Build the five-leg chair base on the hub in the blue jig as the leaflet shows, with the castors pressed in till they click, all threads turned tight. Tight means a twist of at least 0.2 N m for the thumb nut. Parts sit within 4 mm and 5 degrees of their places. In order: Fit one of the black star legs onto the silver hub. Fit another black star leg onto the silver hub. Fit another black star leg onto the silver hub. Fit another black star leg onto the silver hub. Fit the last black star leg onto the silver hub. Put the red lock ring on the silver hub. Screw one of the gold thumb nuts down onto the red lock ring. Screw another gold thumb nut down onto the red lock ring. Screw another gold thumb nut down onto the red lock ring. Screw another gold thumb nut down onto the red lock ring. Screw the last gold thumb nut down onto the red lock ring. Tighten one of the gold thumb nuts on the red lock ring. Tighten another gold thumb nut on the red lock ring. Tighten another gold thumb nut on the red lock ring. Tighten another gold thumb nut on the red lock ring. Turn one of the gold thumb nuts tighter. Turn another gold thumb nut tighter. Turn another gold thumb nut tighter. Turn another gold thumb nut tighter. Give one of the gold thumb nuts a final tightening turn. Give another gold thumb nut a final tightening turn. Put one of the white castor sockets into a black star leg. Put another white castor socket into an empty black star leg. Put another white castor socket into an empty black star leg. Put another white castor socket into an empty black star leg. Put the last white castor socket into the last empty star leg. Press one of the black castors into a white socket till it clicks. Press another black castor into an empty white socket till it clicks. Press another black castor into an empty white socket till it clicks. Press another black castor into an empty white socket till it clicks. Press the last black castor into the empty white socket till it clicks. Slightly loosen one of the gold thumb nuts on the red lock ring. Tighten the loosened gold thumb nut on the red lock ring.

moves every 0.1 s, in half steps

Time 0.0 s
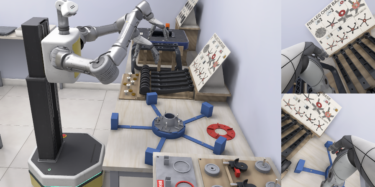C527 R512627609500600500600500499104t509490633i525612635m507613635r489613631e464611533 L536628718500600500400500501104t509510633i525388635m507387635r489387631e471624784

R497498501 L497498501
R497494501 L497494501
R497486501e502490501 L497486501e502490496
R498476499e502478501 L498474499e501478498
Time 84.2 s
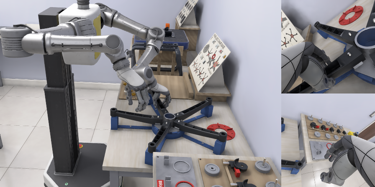C527 R501625482500600500575500434039t514523634i525578635m507579636r489579631e396567485 L536685586497599510404500473034t515474633i525424635m507424635r488425631e527608659

L499452502m500496500r500496500
L499430502t500502500i500498500m500499500e512452500
L499412502i500501500e516416493
L499402502i500501500e514388487
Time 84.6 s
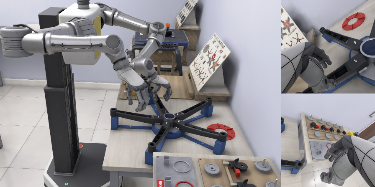C527 R501625482500600500575500434039t514523634i525578635m507579636r489579631e396567485 L536672586498600509404500473041t514478634i525421635m507421635r488421631e530597659

L497400501e508392493
L497406501e503406495
Re506498497 L499420502e494410494
L498440504e495434493
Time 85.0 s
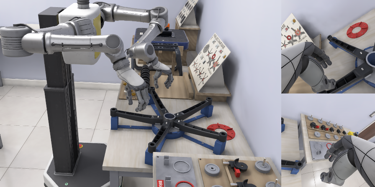C527 R501625482500600500575500434039t514523634i525578635m507579636r489579631e396567485 L536653586498600509404500473040t514477634i525422635m507422635r488421631e531576658

L496460503e496466498
R499496502500500500500 L499476502
hold
hold
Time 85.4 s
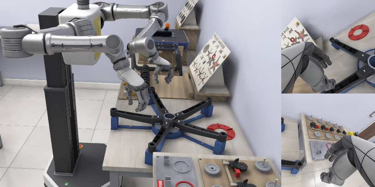C527 R501625482500600500575500434039t514523634i525578635m507579636r489579631e396568485 L536647586497600509404500473040t514477634i525422635m507422635r488421631e530571659

hold
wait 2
Rt500499500i500502500m500499499
Rt498492502i498510502m499489494r499494498
Rt497481502i496522502m499476477r499479486
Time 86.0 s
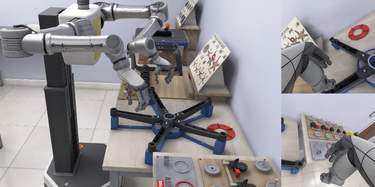C527 R501625482500600500575500434044t513518635i524585637m506572632r489576630e396568485 L536647586497600510404500473040t514477634i525422635m507422635r488421631e530571658

Rt496474500i494525500m500470456r499467465
Rt496475498i494523497m500480457r501471449
Ri498513497m500493471r501487457
Ri497507498m501498490r501498476
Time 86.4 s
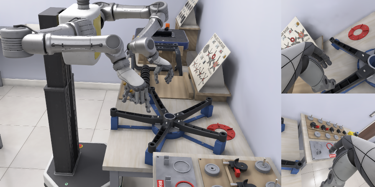C527 R501625482500600500575500434071t509491633i519611635m506547584r489543576e396568485 L536647586497600510404500473040t514477634i525422635m507422635r488421631e530571658

Ri498502499m501500495
Rt500499500r500500497
Rm500501497
Lt500500501i500499501
Lt499506502i499491502m499510495r500505498
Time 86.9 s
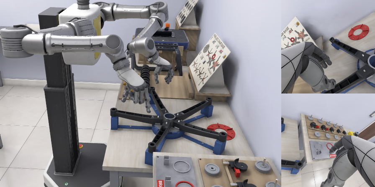C527 R501625482500600500575500434074t509490633i516612634m507547580r489543571e396568485 L536647586497600510404500473040t514478634i525421636m507422635r488421631e530571658

Lt497518502i496479502m499521480r500523486
Lt496527500i495472499m499529460r500535463
Lt496526498i494476497m501521453r500530452
Li495487497m501509468r500511460
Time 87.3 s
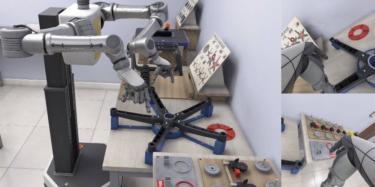C527 R501625482500600500575500434074t509490633i516612634m507547580r489543571e396568485 L536647586497600510404500473069t509507634i519390635m506453589r488458588e530571658

Lm501501485r501499479
Lm500500495r501500492
Lt500501500m500500498r501500495
hold
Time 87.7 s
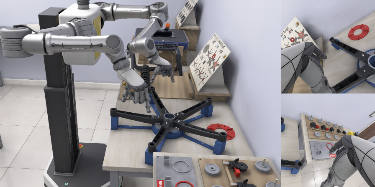C527 R501625482500600500575500434074t509490633i516612634m507547580r489543571e396568485 L536647586497600510404500473072t509510633i517389635m506453580r489457574e530571658

B501500498
Lr500500499 B506499488
B513497472
R500500500 B520494455
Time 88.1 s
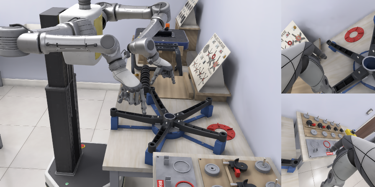C527 R496625477500600500571500430074t509490633i516612634m507547580r489543571e393567485 L537647579498600509402500479073t509510633i517389635m506453580r489456572e534571653

B526493443
B529492436
B529491434
B528492438
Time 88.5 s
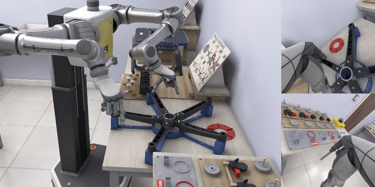C527 R478625459500600500556500417074t509490633i516612634m507547580r489543571e378568487 L538648552500599510400500498073t509510633i517389635m506453580r489456572e548571627

B524494448
B517495461
B509497477
hold
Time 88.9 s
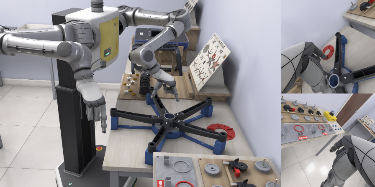C527 R467625452500600500548500412074t509490633i516612634m507547580r489543571e368568490 L535648538501599510400500508073t509510633i517389635m506453580r489456572e554571609

hold
hold
hold
hold
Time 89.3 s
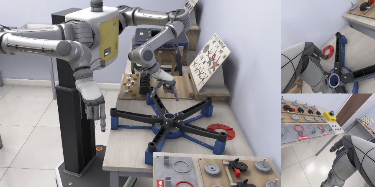C527 R467625453500600500548500412074t509490633i516612634m507547580r489543571e369568490 L535647539501600510400500508073t509510633i517389635m506453580r489456572e554571608

hold
hold
hold
hold
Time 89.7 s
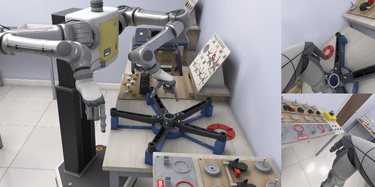C527 R467625452500600500548500412074t509490633i516612634m507547580r489543571e369568490 L535647539501600510400500507073t509510633i517389635m506453580r489456572e554571608

hold
hold
Re505484498
Re506466501
Re508456502
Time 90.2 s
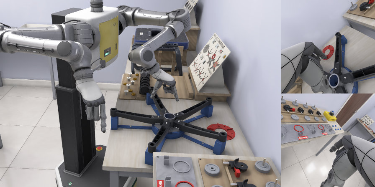C527 R467625452500600500548500412074t509490633i516612634m507547580r489543571e369564491 L535648538501599510400500507073t509510633i517389635m506453580r489456572e554571608

Re512450502
Re514448503
Re514454503
Re516456504
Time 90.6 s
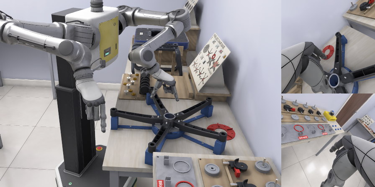C527 R467625452500600500548500412074t509490633i516612634m507547580r489543571e371554492 L535648539501599510400500507073t509510633i517389635m506453580r489456572e554571608

Re518454505
Re519456503
Re520458504
Re522458505
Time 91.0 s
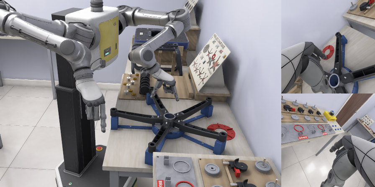C527 R467625452500600500548500412074t509490633i516612634m507547580r489543571e375544493 L535647539501600510400500507073t509510633i517389635m506453580r489456572e554571608

Re522460505
Re524460506
Re526460507
Re528460506
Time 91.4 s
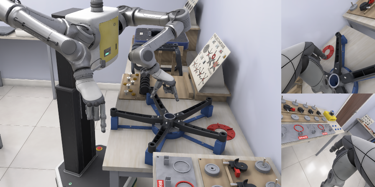C527 R467625452500600500548500412074t509490633i516612634m507547580r489543571e379535496 L535648539501599510400500507073t509510633i517389635m506453580r489456572e554571608

Rt501503501i500495501e531462506
R514500512t501507501i500491501
R532504525501496498500t502510501i500488501
R555508537501494498500t502511500i500489500
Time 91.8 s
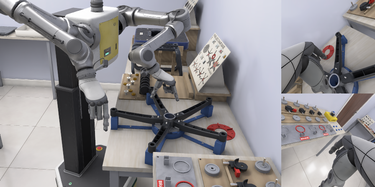C527 R471626454501600500549500413062t510497634i516603635m507547580r489543571e384531495 L535647539501600510400500507073t509510633i517389635m506453580r489456572e554571608

R573514549501492498500t502510500i500490498
R585516556502492496500t502509498i500490495
R591516559502492496500t502509494i500490491
R590516561500492496500t503510491i500490490
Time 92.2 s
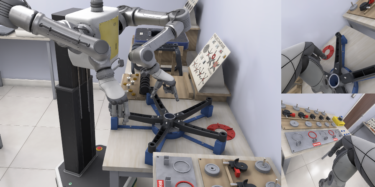C527 R488629465502600502554500416042t512509632i517589630m507547580r489543571e394542481 L535647538501600510400500507073t509510633i517389635m506453580r489456572e554571608

R590516561500492496500t502510490i500490493
R590516561502490496500t502510493i500490497
R591516559501490498500t502509497i501490500
R590516561501492498500t501507499i501489500
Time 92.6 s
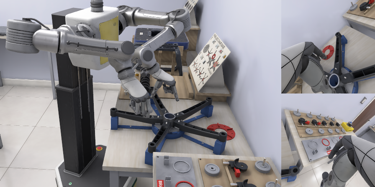C527 R508633478504600503559500419023t515522622i517576624m507547580r489543571e411560467 L535647538501600510400500507073t509510633i517389635m506453580r489456572e554571608

R590516561502492496500t501505500i501495500
R589516558502492496500t501504500i501495500
R588516560500490496500t501505500i501496500
R590516561500490496500i500496500e609560496
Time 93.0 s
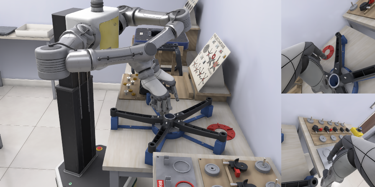C527 R528637490506600505564500423014t516528622i518569624m507547580r489543571e435577461 L535647538501600510400500507073t509510633i517389635m506453580r489456572e554571608

R588516560502492496500t501505500e607550504
R588514560502492496500t501505500
R588516560502492496500t501505500
R591516559502492496500t500503499i501496498
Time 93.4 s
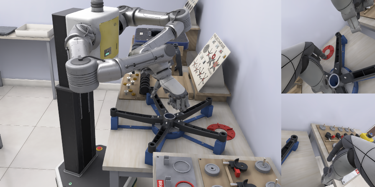C527 R547641503507600507569500427007t517534622i518567624m507547580r489543571e457587464 L535647539501600510400500507073t509510633i517389635m506453580r489456572e554571608

R591516559502490496500t500501500i500499500
R589514558502490496500
R586516559502492496500
R589516558501492494500
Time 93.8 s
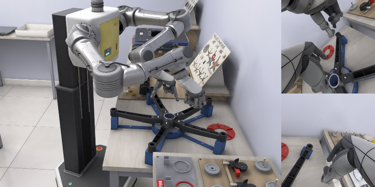C527 R567645515507599509573501432006t517535622i518566624m507547580r489543571e477594472 L535647539501599510400500507073t509510633i517389635m506453580r489456572e554571608

R589518558501492494500
R587524557503492495500
R587528557503492495500
R586530554502492496500
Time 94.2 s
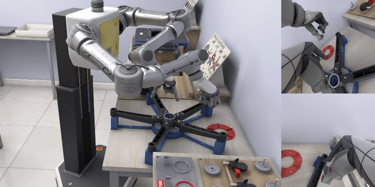C527 R587650528509599512578501437006t517535622i518566624m507547580r489543571e494599483 L535647539501599510400500507073t509510633i517389635m506453580r489456572e554571608

R585532553502492496500
R574542548503492495500e551536560
R560558540503494495500e538544555
R539572524500496496500e523546542
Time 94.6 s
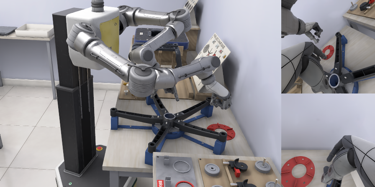C527 R603660538509599514581501441006t517535622i518566624m507547580r489543571e506606496 L535647539501600510400500507073t509510633i517389635m506453580r489456572e554571608

R519582511
R507582504
R502576501
R498568499
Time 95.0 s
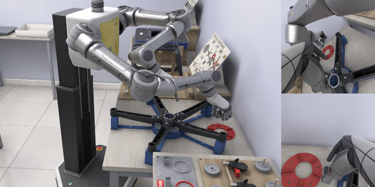C527 R606677540509599514582501442006t517535622i518566624m507547580r489543571e507614501 L535647538501600510400500507073t509510633i517389635m506453580r489456572e554571608

R496562498
R497552501501500498500
R497538501
R497520501
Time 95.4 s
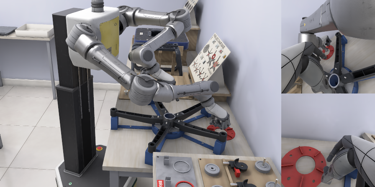C527 R606689540510599514582500442006t517535622i518566624m507547580r489543571e506619503 L535647539501600510400500507073t509510633i517389635m506453580r489456572e554571608

R499506502
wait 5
R499496502
hold
hold
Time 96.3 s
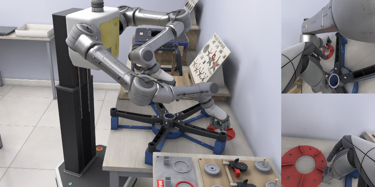C527 R607690540510598514582500442006t517535622i518566624m507547580r489543571e506620504 L535647539501600510400500507073t509510633i517389635m506453580r489456572e554571608

hold
R496518503
R496538503
R496544503500502500500e497532521
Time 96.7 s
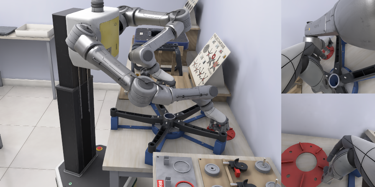C527 R606695540510598514582500442006t517535622i518566624m507547580r489543571e506622505 L535647539501600510400500507073t509510633i517389635m506453580r489456572e554571608

R497540501e498528520
R497532501
R497526501498500499500
R496512503
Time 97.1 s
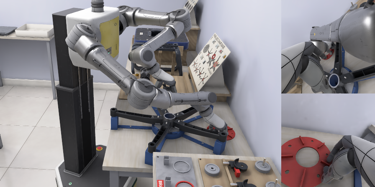C527 R606702539510598514581500442005t517535622i519566623m507547580r489543571e506626508 L535647539501600510400500507073t509510633i517389635m506453580r489456572e554571608

hold
hold
R499502502i500501500
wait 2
Rt500501501i500500501
Rt501504501i500497501
hold
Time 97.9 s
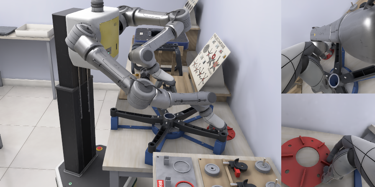C527 R606702540510598514581500442005t517535622i519566623m507547580r489543571e505626508 L535647539501600510400500507073t509510633i517389635m506453580r489456572e554571608

Rt501505500i500496500
Rt501505500i500496500
Rt501505500i500496500
Rt500501500i500496500
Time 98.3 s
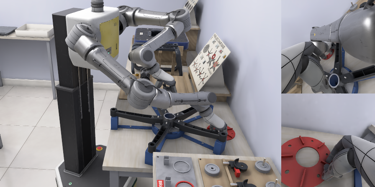C527 R606702540510598514581500442000t518541622i519561623m507547580r489543571e506626508 L535647539501600510400500507073t509510633i517389635m506453580r489456572e554571608

Rt500499500i501496501
Ri501496500
Rt501506498i501497498
Rt502517493i502488492m500500497r500500497
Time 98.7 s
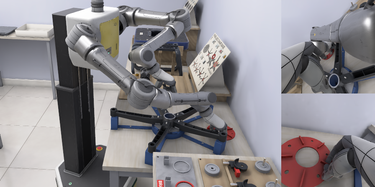C527 R606702539510598514581500442000t518541622i520558623m507547580r489543571e506626508 L535647538501600510400500507073t509510633i517389635m506453580r489456572e554571608

Rt503526487i504480486
Rt503527487i505478485m500500496r500500497
Rt503526487m500500497r500500497
Rt503526487m500500497r500500497
